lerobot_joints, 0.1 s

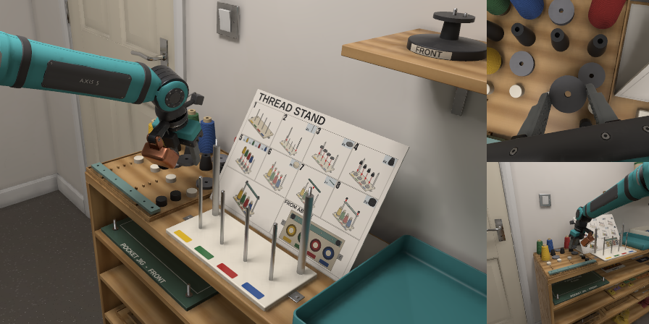R joints 18 -3 112 12 51 150, 664 -161 90, 37 4 -93, 10 -99 -1, 53. Camera -221 -841 648, 77 44 -46, 52 -86 4
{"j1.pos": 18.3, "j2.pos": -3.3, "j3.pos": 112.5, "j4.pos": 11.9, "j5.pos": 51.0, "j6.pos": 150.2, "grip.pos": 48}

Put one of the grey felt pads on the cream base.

{"j1.pos": 22.7, "j2.pos": -8.0, "j3.pos": 113.1, "j4.pos": 10.2, "j5.pos": 54.6, "j6.pos": 152.9, "grip.pos": 43}
